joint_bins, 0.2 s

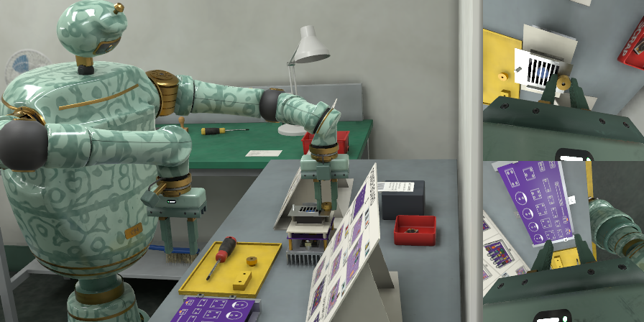R joints 112 36 -110 115 -110 90 -60, 421 -141 174, -1 -1 -100, -95 -32 1, 42. L joints 77 48 -71 91 115 -116 -167, 518 293 129, -1 1 -100, 92 40 0, 24. Torso joints 334. Base. Camera 1336 -1172 754, -56 78 -29, 82 56 -8

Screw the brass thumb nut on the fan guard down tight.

128 128 128 128 128 128 128 98 128 127 128 126 129 128 125 82 128 128 128 128
